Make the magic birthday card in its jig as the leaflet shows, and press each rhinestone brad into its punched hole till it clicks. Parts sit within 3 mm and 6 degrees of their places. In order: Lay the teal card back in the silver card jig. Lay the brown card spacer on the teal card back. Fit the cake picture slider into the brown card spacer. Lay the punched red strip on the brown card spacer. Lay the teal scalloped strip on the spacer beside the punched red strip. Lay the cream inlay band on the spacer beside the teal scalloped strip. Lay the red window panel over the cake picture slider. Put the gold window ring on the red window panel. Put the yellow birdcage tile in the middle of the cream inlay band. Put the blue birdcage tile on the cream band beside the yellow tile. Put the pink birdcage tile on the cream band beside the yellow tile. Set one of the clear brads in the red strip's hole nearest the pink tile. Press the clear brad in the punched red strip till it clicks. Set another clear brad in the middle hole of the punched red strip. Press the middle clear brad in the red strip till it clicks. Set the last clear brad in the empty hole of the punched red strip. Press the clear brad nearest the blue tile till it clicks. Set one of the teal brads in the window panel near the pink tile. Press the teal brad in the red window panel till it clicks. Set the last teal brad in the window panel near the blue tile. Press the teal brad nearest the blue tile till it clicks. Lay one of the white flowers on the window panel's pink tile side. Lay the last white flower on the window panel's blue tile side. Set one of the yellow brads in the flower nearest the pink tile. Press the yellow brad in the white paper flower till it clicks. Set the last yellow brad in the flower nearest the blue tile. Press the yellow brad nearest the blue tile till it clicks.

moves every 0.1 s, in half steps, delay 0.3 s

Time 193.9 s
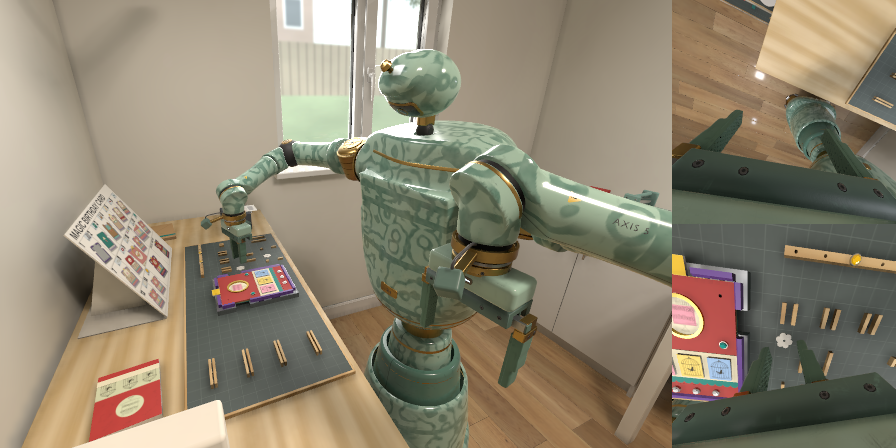C522 R422627478500600499430501572036e459552538 L542577332500600501443500582110e609541310

R500528500
R500534500
R500530500501500502500
R501522502
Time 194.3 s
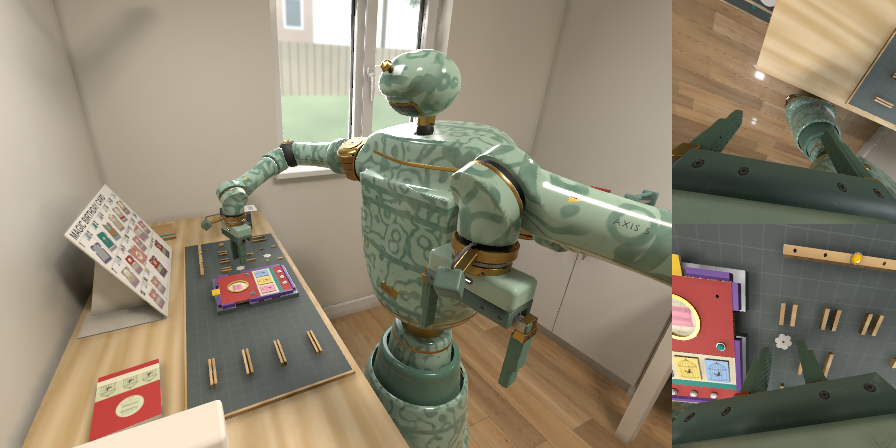C522 R422629478500600499430500572036e459552538 L542577332500600501443500582110e609541310

R503512501
hold
R500502500
R500502500500500500497
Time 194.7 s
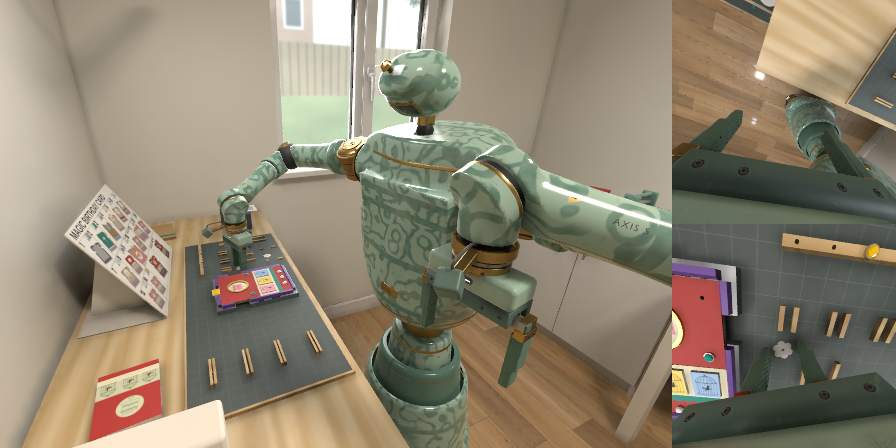C522 R422635478499600500430500572036e458554536 L542577332500600501443500582110e609541310

hold
R500502500500500500497
hold
R500502500500500500497
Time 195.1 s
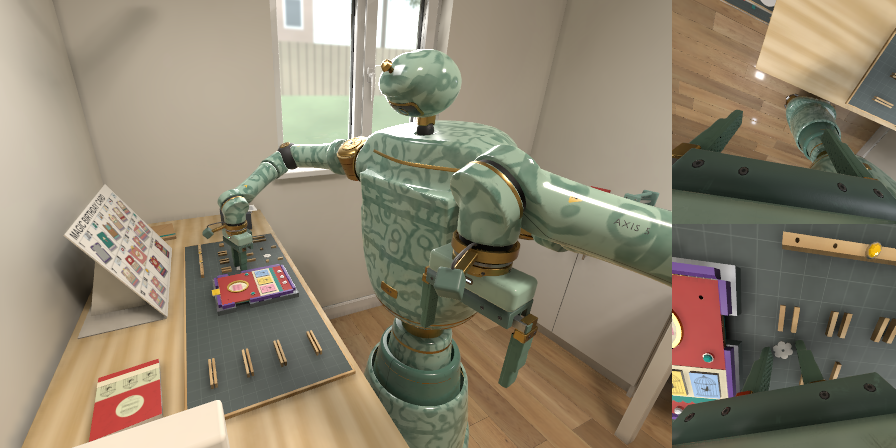C522 R422635478499600500430500572033e458554536 L542577332500600501443500582110e609541310

hold
R500502500500500500497
hold
R500502500500500500497
